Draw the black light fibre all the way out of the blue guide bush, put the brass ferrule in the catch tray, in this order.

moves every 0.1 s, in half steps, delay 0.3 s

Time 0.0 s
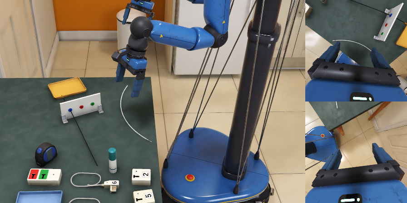C538 R486707654471593477406477526094e580674676 L483707536478597490442496581094e563674579

hold
B500501503
B500502511
B500505522
B500507533
B500510544
B500512553
B500513560
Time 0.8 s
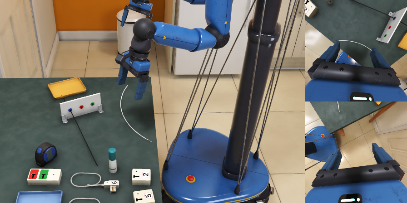C538 R483707645472593475405477520094e575674673 L488707528479597488437496578094e565674575

B500514566
B500515572
B500516575
B500517577
B499517577
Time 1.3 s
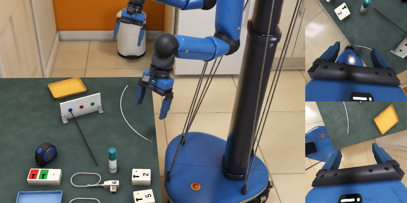C538 R478707612479593469403477497094e561674661 L511707499483597484420496561094e575674563

B499516575
B500516572
B500515567
B500513560
B500511552
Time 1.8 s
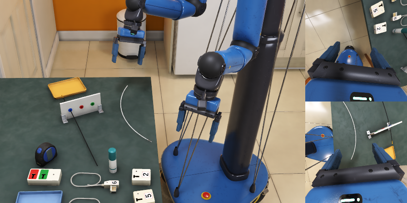C538 R483707571489593464408477469094e548674642 L547708473488597480406496535094e589674553

B500509543
B500507534
B500505523
B500503511
hold
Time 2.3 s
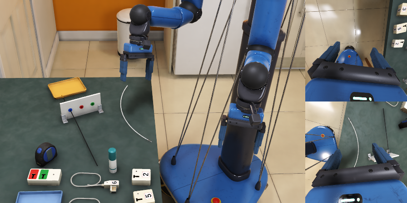C538 R493707546495593463415477453094e543674628 L574708462492597478402496517094e600674548

hold
hold
hold
hold
R498500500500500502496
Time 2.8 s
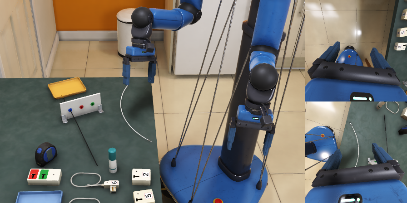C538 R494707544496593463416477451094e543674627 L576707461492597477401496515094e601674548

R480506512499502506500
R456512525498504511489
R434516539495508517500
R418520549494510524493
R410524552495510527500
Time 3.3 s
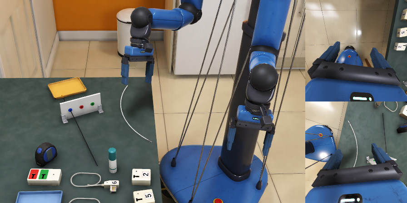C538 R489708547492592462416473452083e544674628 L576708461492597477401496515094e601674548

R407524555498510529492
R405524555498510529500
R405524555496510529493
R405522555496512529500
R405522555495512527493
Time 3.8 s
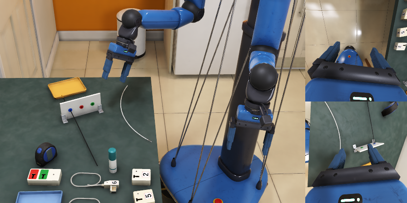C538 R464714561467585460422451461068e547674632 L576707461492597477401496515094e601674548

R407520555495510527500
R414520551495510527496
R429516542496510523500
R447510531497508517500
R473504518
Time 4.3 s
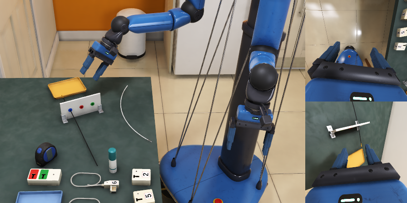C538 R441720575445573460432433470050e546674632 L576707461492597477401496515094e601674548

R491502506
R498500500500500502500
hold
hold
hold
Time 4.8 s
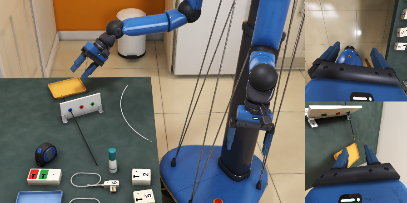C538 R432722580436567462438426474050e543674631 L576707461492597477401496515094e601674548

R488514492500500500493
R476532482500500500479
R462550473
R453562466500498500474
R451560467
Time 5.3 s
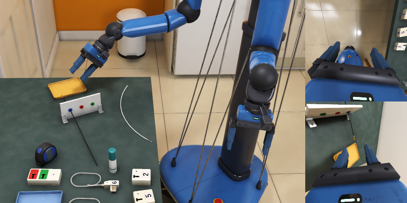C538 R429726578436566462438426474050e540674630 L576707461492597477401496515094e601674548

R456552472
R465540478
R475528485
R488514492
hold
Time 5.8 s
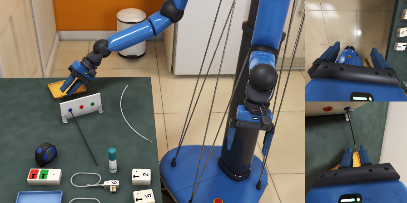C538 R417741570436566461439425474024e522670622 L576707461493597477401496515094e601674548

hold
R500500500500500500476
hold
hold
hold
R500500500
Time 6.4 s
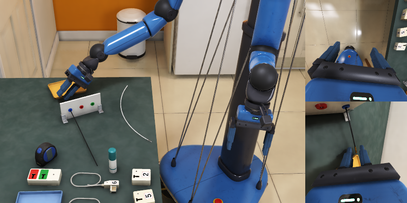C538 R415743569436566461439425474024e519669620 L576707461492597477401496515094e601674548

hold
hold
hold
hold
hold
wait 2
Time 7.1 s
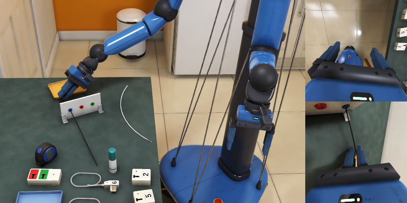C538 R415743569436566461439425474003e519669620 L576707461492597477401496515094e601674548

R492498520
R482496542500502498500
R473494560498504498500
R468492574498506500500
R467492582498506500500
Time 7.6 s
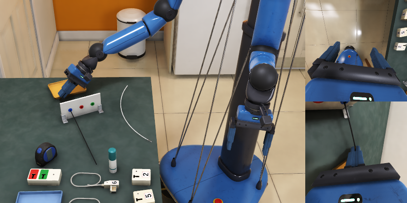C538 R413743573436567461438426474003e518669622 L576708461492597477401496515094e601674548

R468492584498506498500
R470492585500506498500
R472490585500506500500
R472488587498506500500
R474490587498506500500
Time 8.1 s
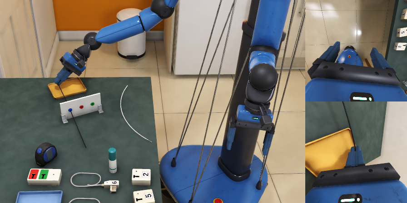C538 R404741595435566463436426479003e515668628 L576707461492597477401496515094e601674548

R477490588500508500500
R477488588500508500500
R479488588498508500500
R480488587498508500500
R480488585500506500500
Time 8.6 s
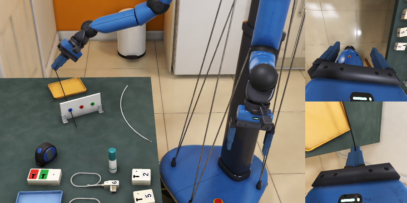C538 R397738620432566467435425484003e510666635 L576707461492597477401496515094e601674548

R482490583500506500500
R485490568498506500500
R488492551500506500500
R493496528
hold
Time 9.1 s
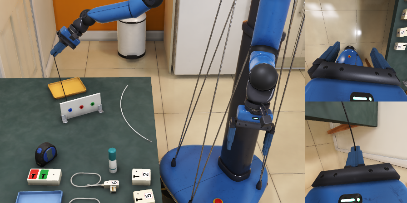C538 R392735642430565470435425489003e504663643 L576707461492597477401496515094e601674548

hold
hold
hold
hold
R508500488498506500500
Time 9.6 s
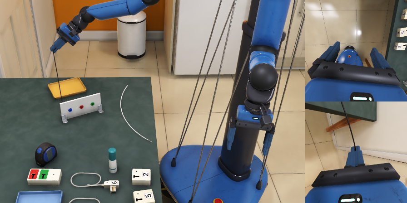C538 R391734646430565471435425490003e503662644 L576707461492597477401496515094e601674548

R518498476498514498500
R526496464498522498500
R530494455498528498500
R535496450498530498500
R538496446498532500500
R541500441498532498500
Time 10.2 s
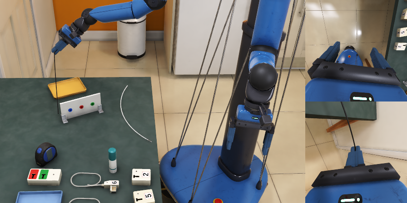C538 R396734640428566479433426499003e514668638 L576707461493597477401496515094e601674548

R547502436498530498500
R550506431500526498500
R551512429502520498500
R549516429504514497500
R548518433504510497500
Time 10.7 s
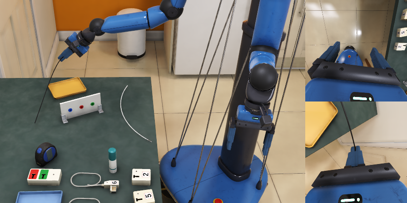C538 R407734623425567500435427519003e529672630 L576707461493597477401496515094e601674548

R536514446502506498500
R527512460502504498500
R514508479
R505502493
R502500500500500498500
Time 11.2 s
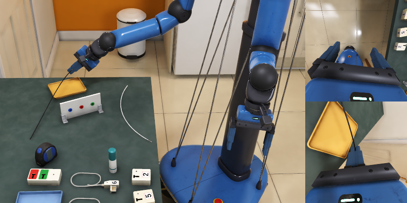C538 R419738606427568510435428524003e533673627 L576707461492597477401496515094e601674548

hold
hold
hold
R500516500504500499500
R500530500507500496500
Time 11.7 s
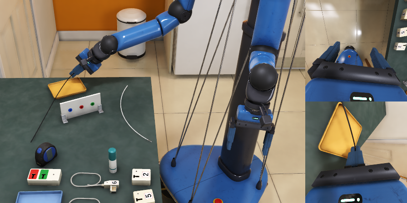C538 R421738604428569510435428524003e533673627 L576707461492597477401496515094e601674548

R500534500507500495500
R500532500507502495510
R500520500506500497509
R500506500502500500500
hold
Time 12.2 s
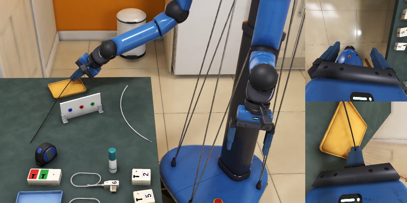C538 R421746604431570515433429521003e529672625 L576707461492597477401496515094e601674548

hold
hold
hold
hold
hold
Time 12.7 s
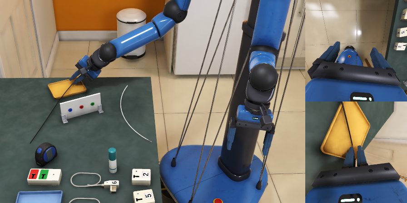C538 R421746604431570515432429520012e528672624 L576707461492597477401496515094e601674548

R514480497500500500504
R529460494500498500522
R543442490
R551428488500500500540
R555422489500500500534
